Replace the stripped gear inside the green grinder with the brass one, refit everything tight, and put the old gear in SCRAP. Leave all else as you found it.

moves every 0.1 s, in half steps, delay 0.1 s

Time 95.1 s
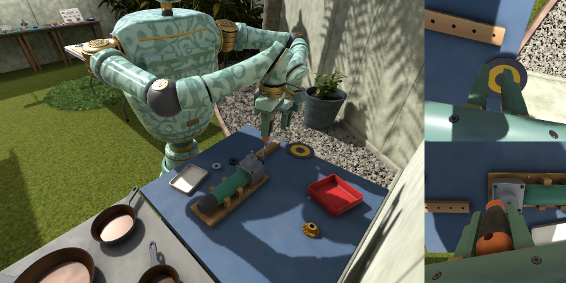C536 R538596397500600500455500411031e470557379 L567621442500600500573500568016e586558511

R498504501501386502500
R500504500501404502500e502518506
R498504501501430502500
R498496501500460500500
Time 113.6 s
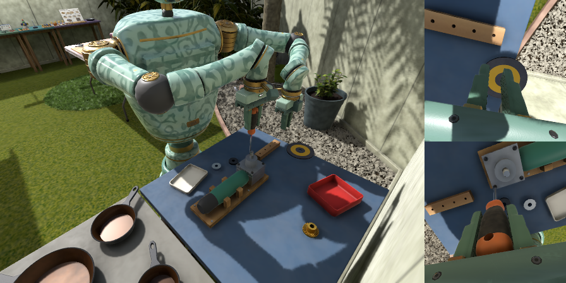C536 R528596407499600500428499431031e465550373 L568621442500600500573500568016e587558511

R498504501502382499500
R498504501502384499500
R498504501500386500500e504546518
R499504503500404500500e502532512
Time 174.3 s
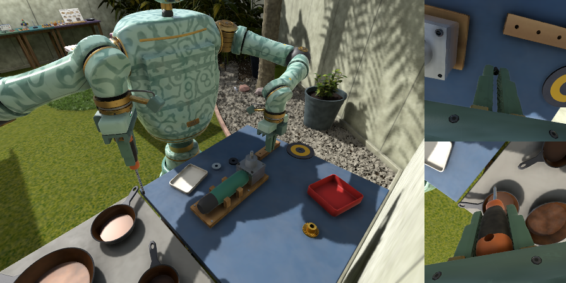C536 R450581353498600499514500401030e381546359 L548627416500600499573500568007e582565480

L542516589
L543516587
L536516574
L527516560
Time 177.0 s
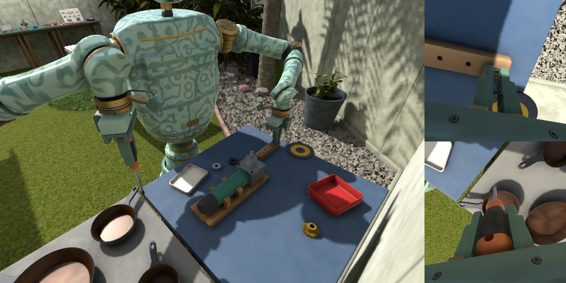C536 R450581353498600499514500401030e381546359 L562641445500600500573500568007e585567510

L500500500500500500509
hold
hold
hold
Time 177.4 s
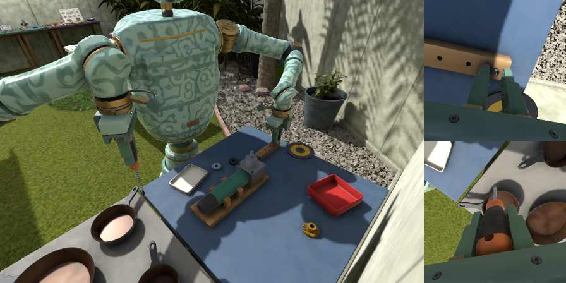C536 R450581352498600499514500401030e381546359 L562641444500600500573500568016e585567510

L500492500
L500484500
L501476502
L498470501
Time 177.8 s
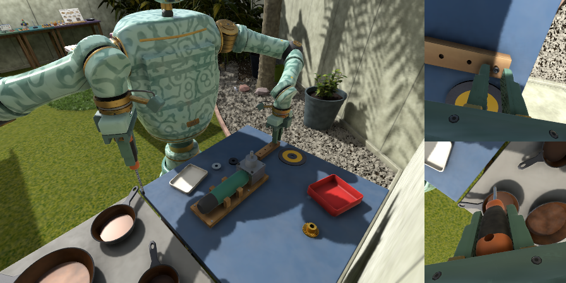C536 R450581352498600499514500401030e381546359 L562639444500600500573500568016e585566510

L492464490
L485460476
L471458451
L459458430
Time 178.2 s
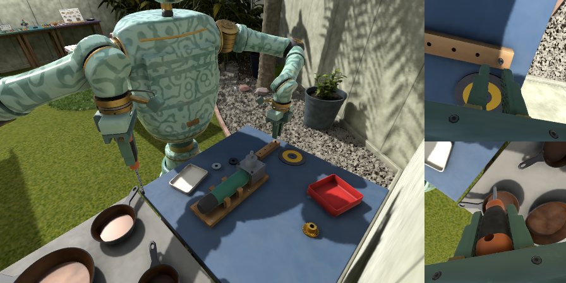C536 R450581353498600499514499401030e381546359 L560632442500600500573500568016e586564508

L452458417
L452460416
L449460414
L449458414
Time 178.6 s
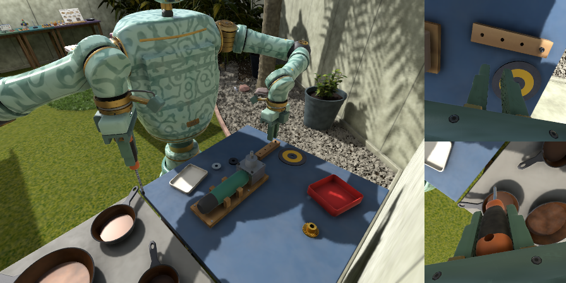C536 R450581352498600499514500401030e381546359 L550623425500600500573500568016e585562488

L449460414e466486404
L450466412
L451478414
L450492416
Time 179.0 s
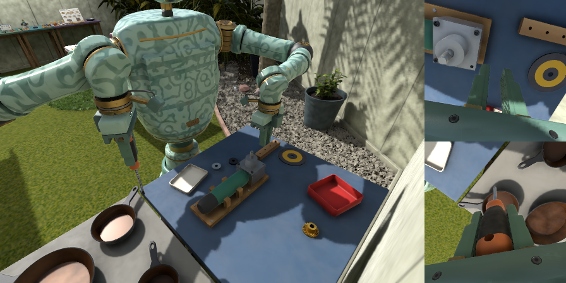C536 R450581352498600499514499401030e381546359 L538614403500600501573499568016e575558461

L455508425
L464524439
L480538463
L492546484
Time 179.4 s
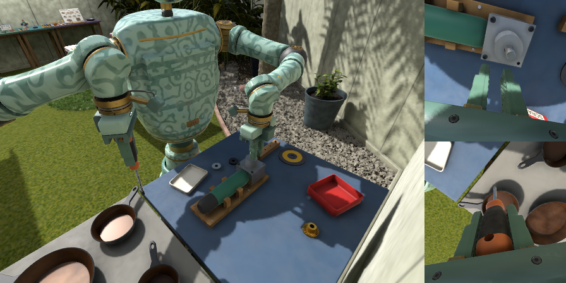C536 R450581352498600499514500401030e381546359 L529616388500600501573499568016e566559450

L499538496
L500524500
hold
L501502502
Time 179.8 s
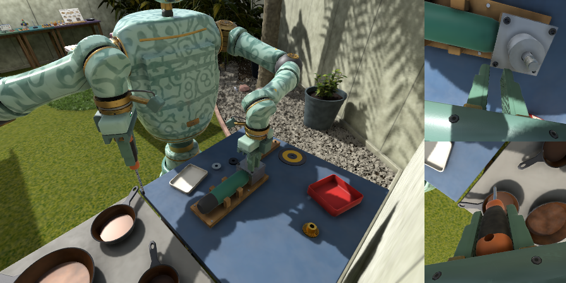C536 R450581352498600499514500401030e381546359 L528623386500600500573499568016e564564449

L501500502
hold
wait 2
L498500501
L498512501e496514500
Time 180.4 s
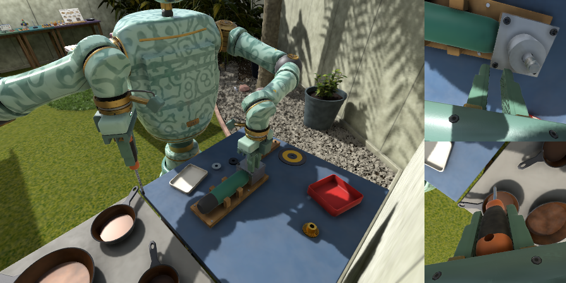C536 R450581352498600499514500401030e381546359 L528624386500600500573500568016e564564449

L498522501e494522500
L498522501
L500514500
hold
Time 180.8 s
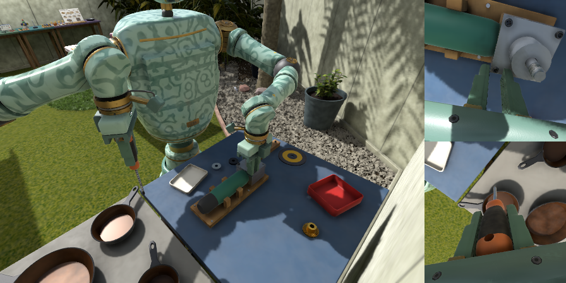C536 R450581352498600499514500401030e381546359 L528628386500600500573500568016e563567449

hold
L499500503500500500484
hold
hold
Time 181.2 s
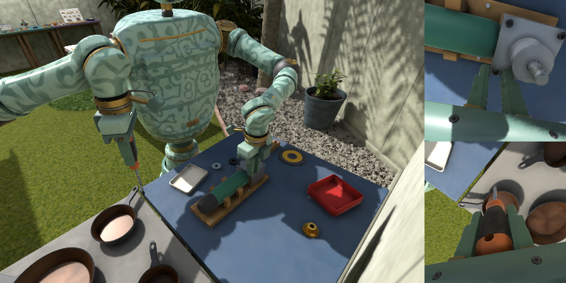C536 R450581352498600499514500401030e381546359 L528629386500600500573500568008e563568449

hold
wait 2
L500490500
L500478500
L501464502
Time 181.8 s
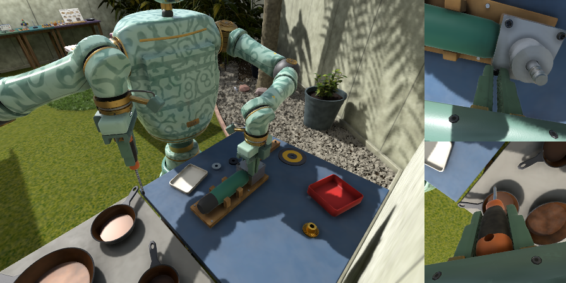C536 R450581352498600499514500401030e381546359 L528628386500600500573500568007e563567449

L501452504
L507442514
L513438529
L526454554
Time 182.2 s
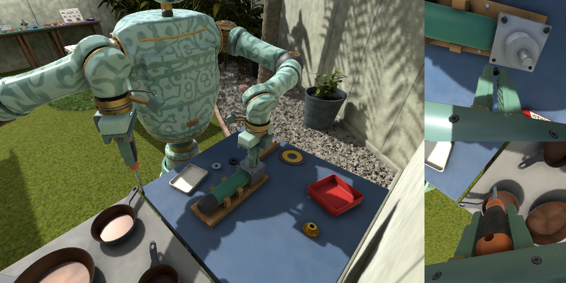C536 R450581352498600499514500401030e381546359 L529618387500600500573500568007e566561450

L539478577502500499500
L546506590
L547526593e548520589
L548538595e542530597
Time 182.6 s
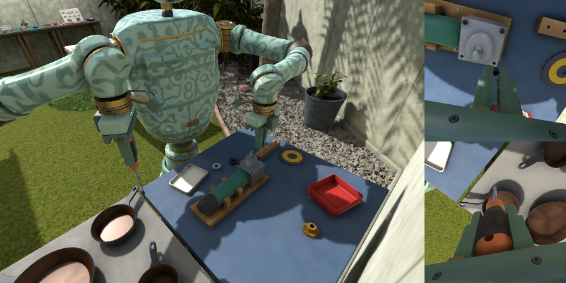C536 R450581352498600499514500401030e381546359 L536613402501600499573500568007e576557462

L549544597
L549546597
L547546593
L543546582
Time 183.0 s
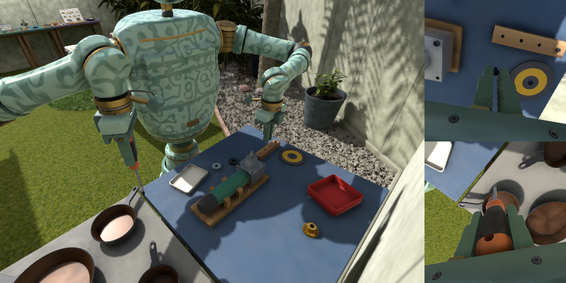C536 R450581352498600499514500401030e381546359 L549623426501600500573500568007e585563491

L536544568
R498500501 L523544545
L510542522
L503530508
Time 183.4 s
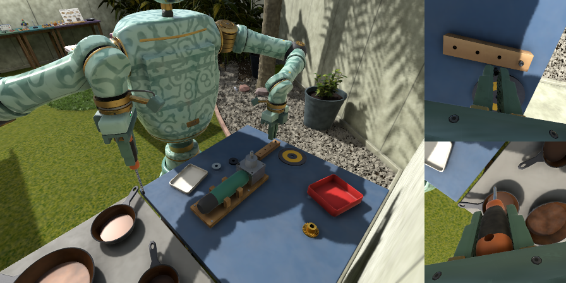C536 R450581353498600499514500401030e381546359 L555632438500600500573499568007e585566502

L499518503
L498508501
hold
hold
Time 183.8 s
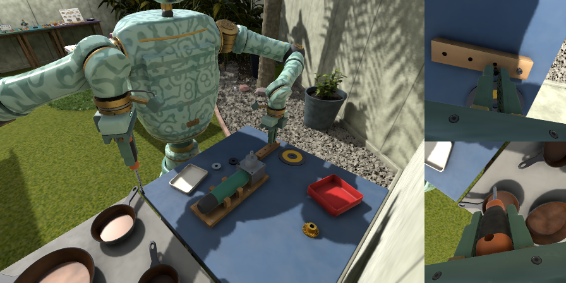C536 R450581353498600499514500401030e381546359 L555637439501600501573499568007e585568503

L499504498
L499510498
L500512500
L500510500
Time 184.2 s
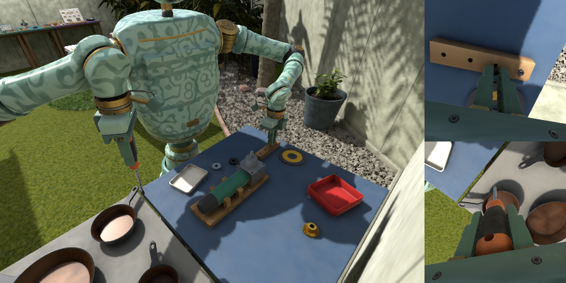C536 R450581353498600499514500401030e381546359 L555638438501600501573499568007e585569502

L500508500
L500508500
L500510500
L500510500
